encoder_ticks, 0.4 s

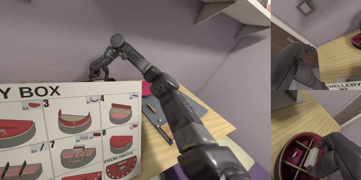R joints 112 32 -71 52 113 -91 -61, 664 -200 93, 1 2 -100, 9 100 2, 35, tips 15 13 124, 15 81 126, 6 44 72, -9 41 64, -21 39 58. L joints 151 17 -67 69 86 -115 52, 510 84 405, 0 0 -100, -100 0 0, 96, tips 15 12 123, 23 -106 124, 6 -106 125, -10 -40 66, -21 -39 60. Torso joints 95. Base. Head -38 22. Camera 232 -59 387, 57 -57 -59, -59 -78 20
3327,2413,1242,2639,3337,1014,1359,35,15,13,124,15,81,126,6,44,72,-9,41,64,-21,39,58,3763,2245,1288,2833,3024,740,2637,96,15,12,123,23,-106,124,6,-106,125,-10,-40,66,-21,-39,60,95,0,0,2048,1611,2300

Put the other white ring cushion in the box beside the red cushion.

3301,2423,1245,2659,3330,1032,1355,32,16,14,124,15,80,126,6,44,72,-10,41,64,-21,39,57,3763,2245,1288,2833,3024,740,2637,96,15,12,123,23,-106,124,5,-106,125,-10,-40,66,-21,-39,60,95,0,0,2048,1611,2300
